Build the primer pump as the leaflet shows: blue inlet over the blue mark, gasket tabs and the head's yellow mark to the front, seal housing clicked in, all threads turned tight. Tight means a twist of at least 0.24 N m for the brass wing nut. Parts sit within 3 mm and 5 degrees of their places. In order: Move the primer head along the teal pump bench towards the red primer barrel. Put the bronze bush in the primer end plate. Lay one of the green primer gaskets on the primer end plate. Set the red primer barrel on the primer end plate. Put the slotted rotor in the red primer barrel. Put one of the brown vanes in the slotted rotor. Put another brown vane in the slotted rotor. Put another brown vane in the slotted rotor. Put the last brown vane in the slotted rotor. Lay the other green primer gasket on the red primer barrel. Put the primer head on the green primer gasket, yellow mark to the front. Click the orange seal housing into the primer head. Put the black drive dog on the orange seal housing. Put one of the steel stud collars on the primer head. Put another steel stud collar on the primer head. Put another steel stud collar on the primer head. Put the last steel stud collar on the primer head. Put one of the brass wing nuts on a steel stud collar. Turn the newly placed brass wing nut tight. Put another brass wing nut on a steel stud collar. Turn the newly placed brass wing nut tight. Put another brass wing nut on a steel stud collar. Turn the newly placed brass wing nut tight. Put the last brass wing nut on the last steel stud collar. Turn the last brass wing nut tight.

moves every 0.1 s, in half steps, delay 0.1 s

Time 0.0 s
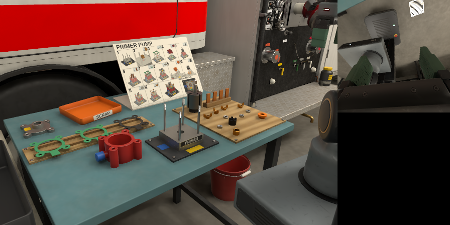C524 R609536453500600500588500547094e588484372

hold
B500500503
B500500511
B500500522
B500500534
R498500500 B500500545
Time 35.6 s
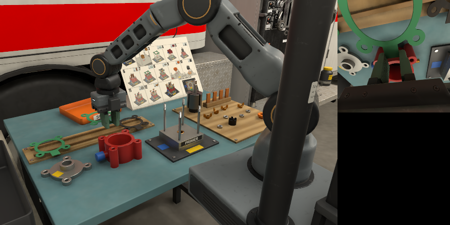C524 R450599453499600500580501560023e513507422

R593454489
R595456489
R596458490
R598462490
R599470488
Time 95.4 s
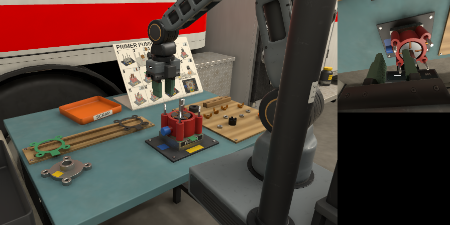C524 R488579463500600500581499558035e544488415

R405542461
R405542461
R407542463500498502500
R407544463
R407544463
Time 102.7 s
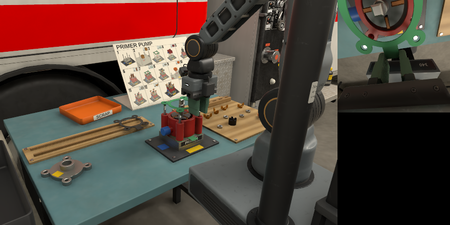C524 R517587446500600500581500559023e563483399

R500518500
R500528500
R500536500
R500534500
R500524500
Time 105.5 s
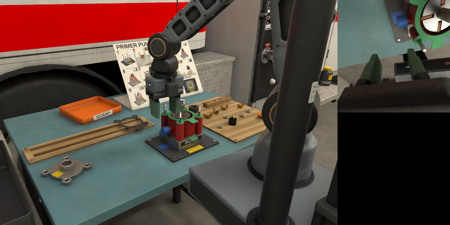C524 R489585438501600500586499551052e551485405

R395540470500510502500
R395542470498510502500
R397542470498510502500
R397544470500510502500
R397544472500510500500
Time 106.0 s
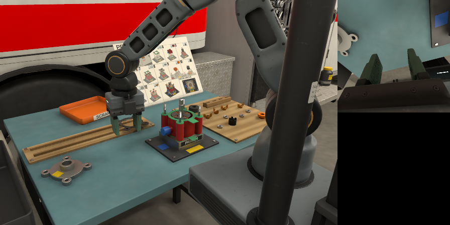C524 R462595430500600500590500543052e528493410

R397544472500510500500
R397542472500510502500
R399542470500510502500
R401542472498510502500
R412538475498508502500
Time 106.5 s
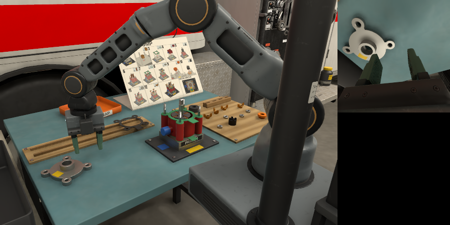C524 R435605422501600500594499535052e507509409

R434528481500506502500
R461518489
R484510497500502500500
hold
hold
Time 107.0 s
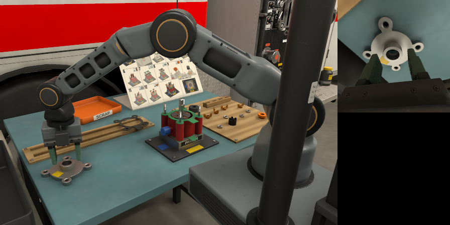C524 R423611419501600500595499531052e497522408

R500500500
R500506500
R498520500
R498530500
R498532500500500502500
R500522500
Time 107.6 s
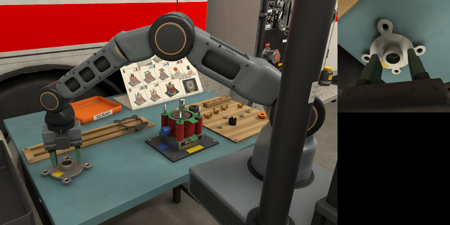C524 R423614419501600500595499531052e496524408

hold
hold
hold
R500500500500502500460
R500500500500502500460
R500500500500500500460
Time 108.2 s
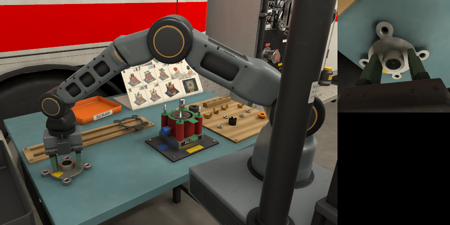C524 R423617419500600500595500530052e495525408

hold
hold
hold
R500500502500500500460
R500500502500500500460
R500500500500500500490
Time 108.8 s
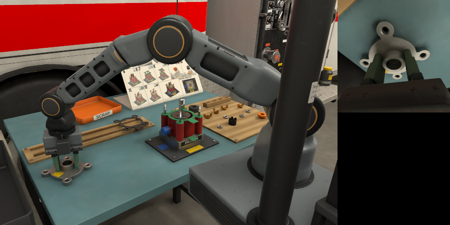C524 R423617419500600500595500530040e495525408

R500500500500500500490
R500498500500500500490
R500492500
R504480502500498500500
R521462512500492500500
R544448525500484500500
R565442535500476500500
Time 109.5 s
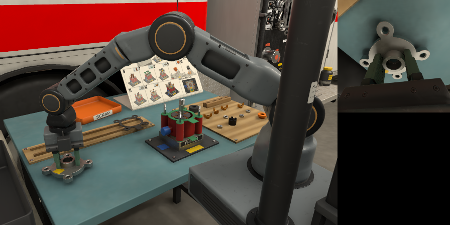C524 R424614420500600500594500533040e497522408

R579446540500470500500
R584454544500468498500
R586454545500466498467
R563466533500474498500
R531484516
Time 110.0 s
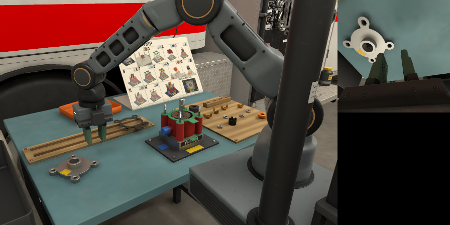C524 R444600430499600500583501556030e513504412

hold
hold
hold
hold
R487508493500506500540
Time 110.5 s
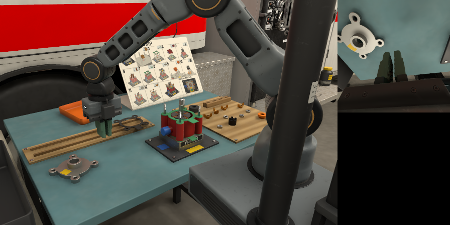C524 R448598432500600500580500560003e515502412

R473516486500512500540
R452528476500520500540
R439538467500526500540
R431542463500528500540
R435540465500528502540
